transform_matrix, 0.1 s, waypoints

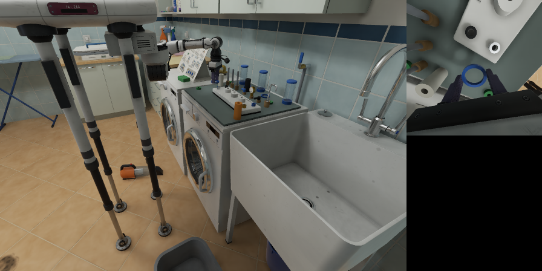R 630 134 930, -1 0 -100, -74 -67 0, 54. Base. Camera 78 -1023 1307, 31 78 -53, 93 -38 -1
matrix: 0.673 -0.740 -0.005 0.630 -0.740 -0.673 0.001 0.134 -0.004 0.003 -1.000 0.930; gripper: 0.054
base: 0.000 0.000 0.000

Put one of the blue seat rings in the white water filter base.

matrix: 0.370 -0.929 -0.006 0.640 -0.929 -0.370 -0.001 0.045 -0.001 0.006 -1.000 0.942; gripper: 0.044
